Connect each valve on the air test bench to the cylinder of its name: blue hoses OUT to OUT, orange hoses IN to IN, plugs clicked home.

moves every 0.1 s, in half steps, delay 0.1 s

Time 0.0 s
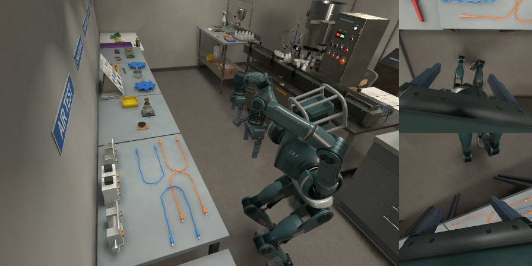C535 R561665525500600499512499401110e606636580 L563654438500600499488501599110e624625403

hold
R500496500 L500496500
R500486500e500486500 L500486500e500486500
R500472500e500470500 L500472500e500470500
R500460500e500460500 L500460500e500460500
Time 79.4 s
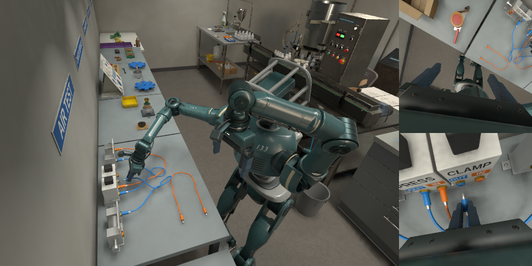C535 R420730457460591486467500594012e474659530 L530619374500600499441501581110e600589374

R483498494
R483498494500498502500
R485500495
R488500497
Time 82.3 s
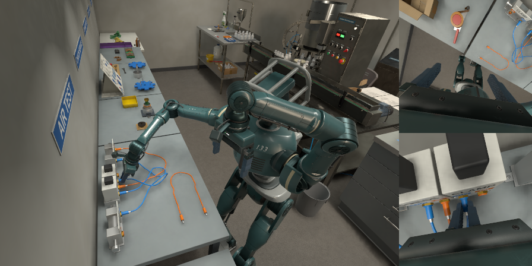C535 R412730455459590485467500594016e472660526 L530619374500600499441501581110e600589374

hold
R502492500500496500500
R506476501500490500500
R514462501500482500500
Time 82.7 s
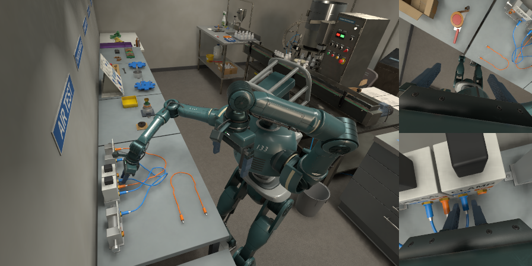C535 R413729455459590485466500594028e472660527 L530619374500600499441501581110e600589374

R524454496500476500500
R535456489500470500500
R546464479500466500500
R556480472502464498500e507488513
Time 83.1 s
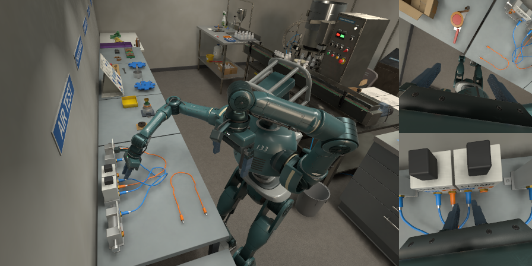C535 R418720454462590478450500587028e474657532 L530619375500600499441501581110e600589374

R563492464502462498500e502488504
R567500461500462498500
R568504459500464500500
R568506459500464500500
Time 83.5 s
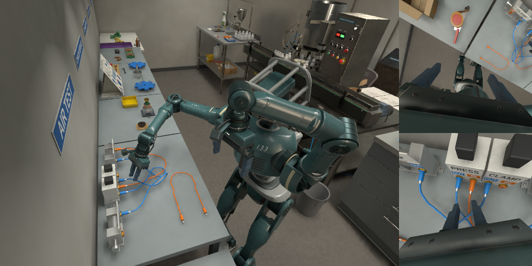C535 R429717448469590471431500572028e475656533 L530619375500600499441501581110e600589374

R568504459500464498500
R566502459500464498500
R568502459500464500500
R568504459500462500500
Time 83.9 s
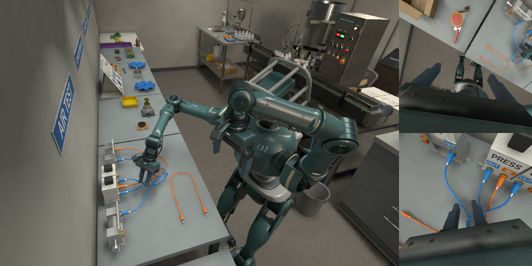C535 R445718439479590463413500549028e474656532 L530619374500600499441501581110e600589374

R569504461500464498500
R568504459500464498500e489494471
R568502459500462500500
R568504459500462500500
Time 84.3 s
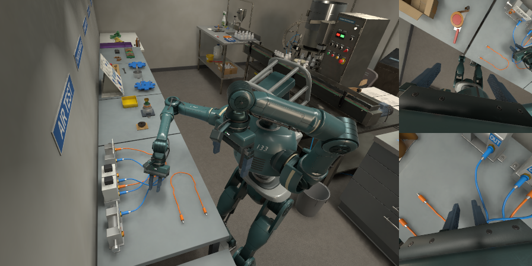C535 R460719430490590458403500524028e472656527 L530619375500600499441501581110e600589374

R569508461500464500500
R571514461500464500500
R570522459500464500500
R571532461500466498500
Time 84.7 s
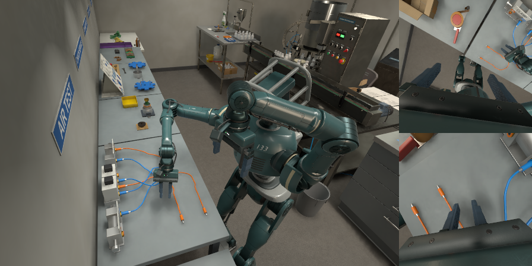C535 R475721422501590457400499496028e470657519 L530619375500600499441501581110e600589374

R563536464500468500500
R551534471500474500500e492508455
R538526480500482500500e496508464
R523516488500490500500e498504478
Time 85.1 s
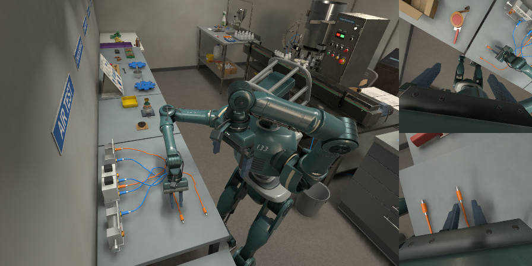C535 R488728414511591459404500473028e468660509 L530619374500600499441501581110e600589374

Re499504492
R502502500500498500500
hold
hold
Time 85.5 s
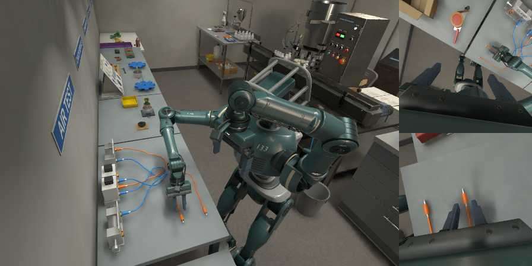C535 R491730413513591460405500469028e467661506 L530619375500600499441501581110e600589374

hold
R503510494
R507520485500498500500
R508532483
R507538485500498498500
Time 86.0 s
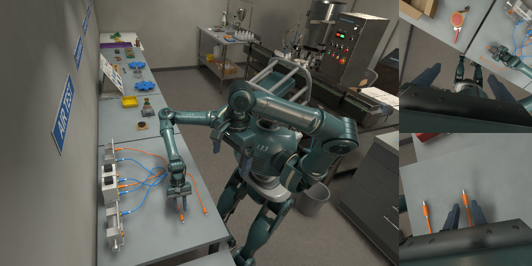C535 R492732411513591460405500468028e467662504 L530619375500600499441501581110e600589374

R505534489
R501524494
R500512498
R500504500
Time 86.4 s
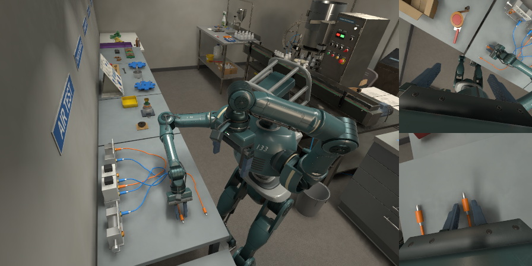C535 R493739409514591460406500467028e467666501 L530619375500600499441501581110e600589374

hold
R500504500500500500472
hold
R498504500
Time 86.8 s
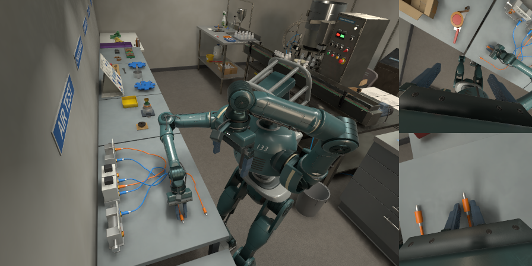C535 R493739409515590460406501467019e467666501 L530619375500600499441501581110e600589374

hold
hold
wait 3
R494486503502502502500
R490464505502506502500
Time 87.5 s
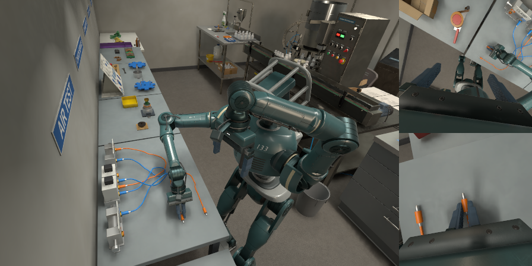C535 R493739409515590460406500467011e467666501 L530619375500600499441501581110e600589374

R489438507500510500500
R485420512500512500500e499456526
R481406514500514500500e501450530 Le500500500
R477402516500516500500e505450532
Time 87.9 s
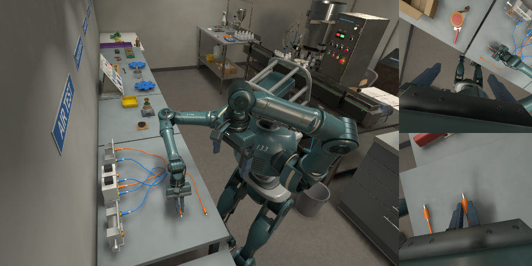C535 R491728411511591459404500473011e467660504 L530619375500600499441501581110e600589374

R465412528500522500500
R451426537500528500500
R442456546500532500500
R437480552500536500500
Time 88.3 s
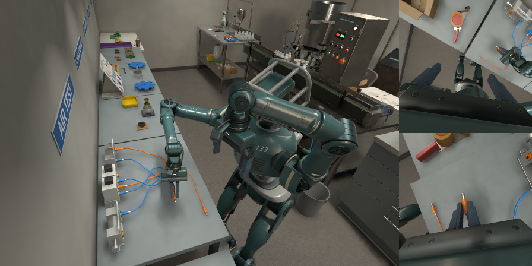C535 R483709416505591458401500489011e469651514 L530619374500600499441501581110e600590374

R433496555500538500500
R433502555500536500500
R431504557502536500500e517502549
R431504557502536500500e519498546
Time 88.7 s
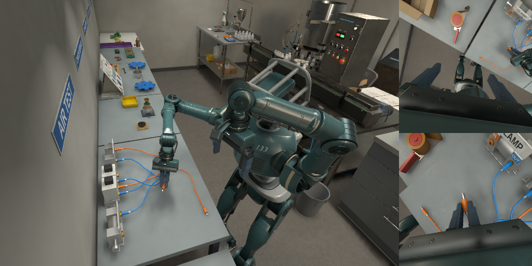C535 R471706426495590458401500512011e472652526 L530619375500600499441501581110e600590374

R433504555500536500500
R433504555500536502500
R433500555500536502500
R435502557500536500500
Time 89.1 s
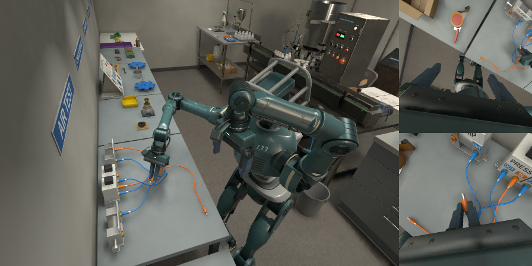C535 R455707439483591461409500541011e476653535 L530619374500600499441501581110e600590374

R433502557500538500500
R433502555502536500500
R433502555502536500500
R433504557500536500500
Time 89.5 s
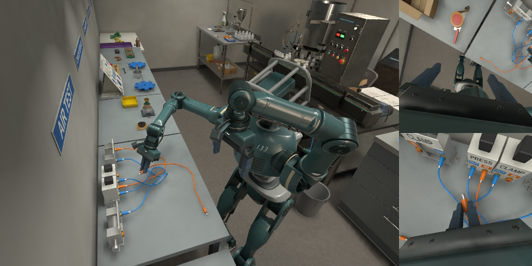C535 R441707451473591467423500564011e479654541 L530619375500600499441501581110e600590374

R433508555500536502500e507496509
R437516550500536502500
R443540538500536502500
R452568527500534500500
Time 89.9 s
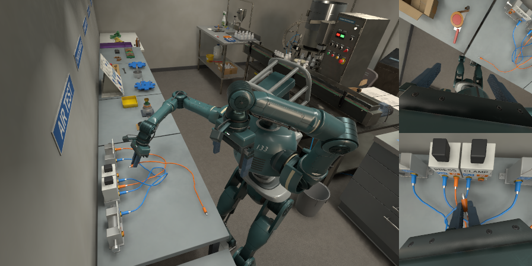C535 R427709463466591475443500582011e481654543 L530619375500600499441501581110e600589374

R461578516500528500500
R471576509500524500500
R480560504500516502500
R488540503500510502500
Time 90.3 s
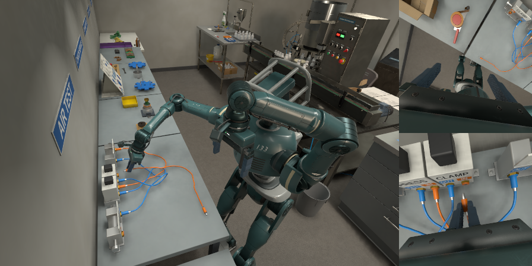C535 R419722467462591483460500592011e478658538 L530619375500600499441501581110e600589374

R494518503500506500500
R498504500
hold
hold
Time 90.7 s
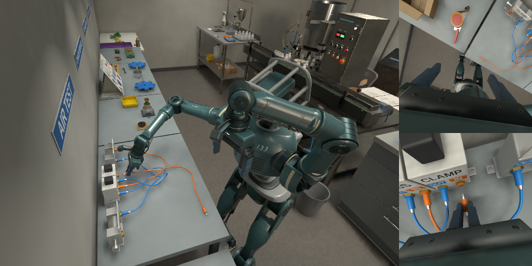C535 R416730467460591486467500594011e477659536 L530619375500600499441501581110e600589374

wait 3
R492500497
R483500496
R481500494500498502500
R483500496
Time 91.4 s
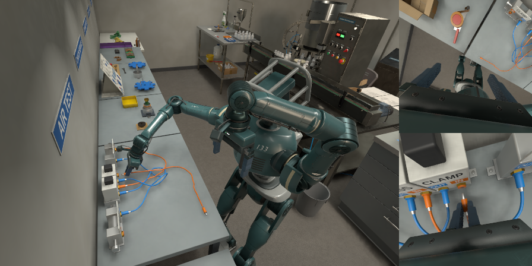C535 R415730466460591486467500594011e476659535 L530619375500600499441501581110e600589374

R488500497
R488500497
R490500497
R490500497
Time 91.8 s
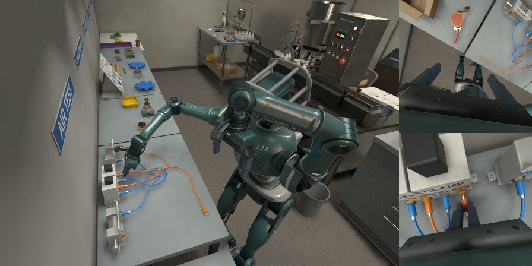C535 R412730466460590486466500594011e475659533 L530619375500600499441501581110e600589374

hold
hold
hold
R481500494499500506500
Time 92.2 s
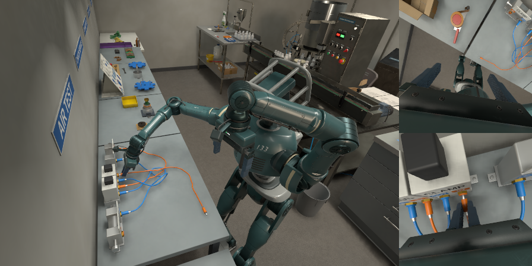C535 R411730465460590486466500594011e475659533 L530619375500600499441501581110e600589374

R469500491497500508500
R465498489497500508500
R459498488497500508500
R463498492
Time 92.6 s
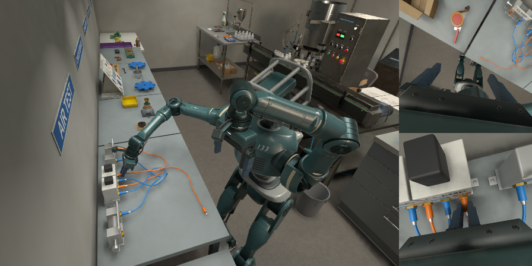C535 R409730465459590485466500594011e474660531 L531618375500600499441501581110e600589374

R463498492
hold
R494506499500500500500
hold
